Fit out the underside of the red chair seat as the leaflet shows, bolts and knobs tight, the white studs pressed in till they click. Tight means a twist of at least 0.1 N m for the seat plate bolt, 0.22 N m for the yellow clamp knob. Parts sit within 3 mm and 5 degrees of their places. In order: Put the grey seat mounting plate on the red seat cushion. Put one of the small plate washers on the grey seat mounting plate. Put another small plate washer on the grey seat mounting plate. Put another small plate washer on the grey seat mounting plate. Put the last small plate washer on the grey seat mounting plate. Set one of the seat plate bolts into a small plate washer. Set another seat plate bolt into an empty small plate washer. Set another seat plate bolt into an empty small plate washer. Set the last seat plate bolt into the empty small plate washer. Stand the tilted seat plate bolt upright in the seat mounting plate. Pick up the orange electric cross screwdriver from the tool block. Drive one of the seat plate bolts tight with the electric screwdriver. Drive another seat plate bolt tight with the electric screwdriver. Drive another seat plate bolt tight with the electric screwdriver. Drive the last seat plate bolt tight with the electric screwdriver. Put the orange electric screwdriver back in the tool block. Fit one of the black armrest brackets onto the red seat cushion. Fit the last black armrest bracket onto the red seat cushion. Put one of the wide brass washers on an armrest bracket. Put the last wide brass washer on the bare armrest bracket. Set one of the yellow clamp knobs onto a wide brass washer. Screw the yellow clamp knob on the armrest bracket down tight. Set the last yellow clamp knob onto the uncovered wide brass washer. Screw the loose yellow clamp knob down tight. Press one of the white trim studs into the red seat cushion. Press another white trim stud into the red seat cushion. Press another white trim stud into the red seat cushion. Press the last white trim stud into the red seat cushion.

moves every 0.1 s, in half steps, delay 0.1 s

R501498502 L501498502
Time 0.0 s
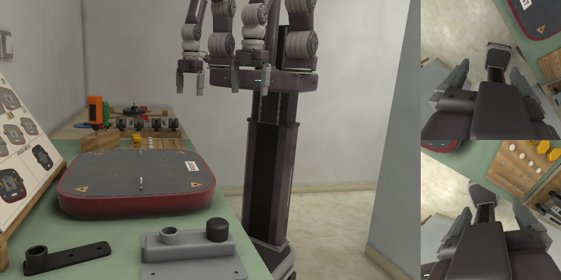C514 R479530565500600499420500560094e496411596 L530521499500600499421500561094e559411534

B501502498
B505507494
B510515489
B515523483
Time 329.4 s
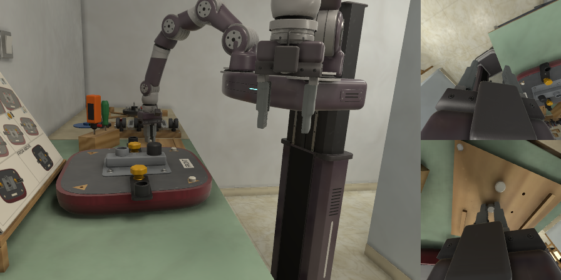C514 R436586584500600500575500566017e465466567 L528524372500600499407501537058e546411410

R486458455
R473466422500498500500
R464474399
R460478387498498501500
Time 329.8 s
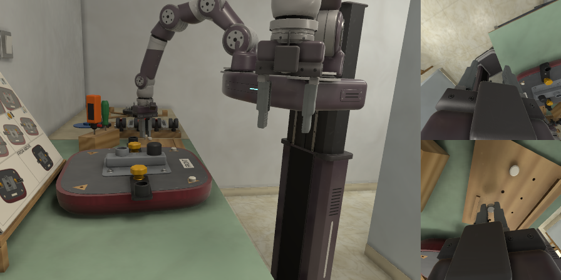C514 R431578573499600501574500567017e464459561 L528524372500600499407501537058e546411410

R458478383498496501500
R460476384
R460476384497498500500
R459478385497498500500
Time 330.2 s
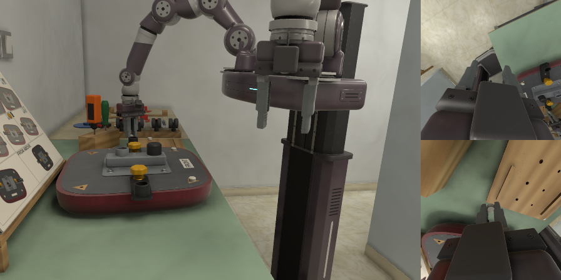C514 R422573548499600501573500568017e459456544 L528524372500600499407501537058e546411411

R458478383497496500500
R458476383
R459478382498498501500
R459480385498498501500
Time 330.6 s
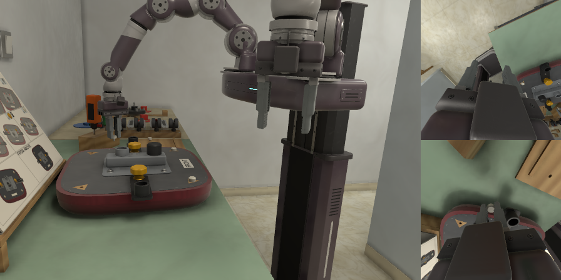C514 R413568523500600501572500570017e457455528 L528524372500600499407501537058e546411411

R462484393498496501500
R466488407
R477498437
R486506463
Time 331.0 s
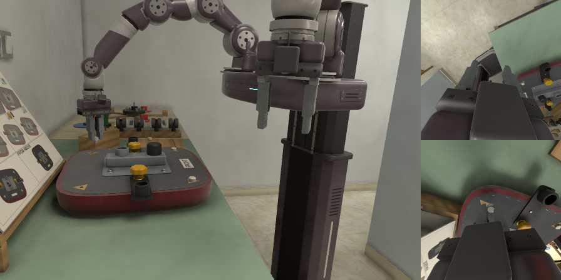C514 R404566500499600501570500571017e455460514 L528524372500600499407500537058e546411411

R495510484
R499510496
hold
hold
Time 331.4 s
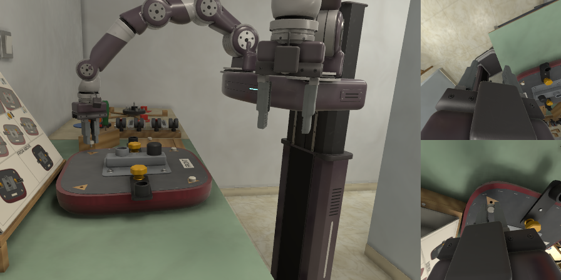C514 R404568498499600500570501571017e454463512 L528524372500600499407500537058e546411411

hold
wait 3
R501498504
hold
hold
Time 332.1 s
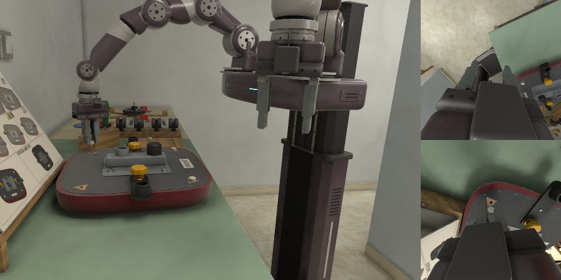C514 R404568498499600500570501571017e454463512 L528524372500600499407500537058e546411411

hold
R504508499
R505518496
R505520496
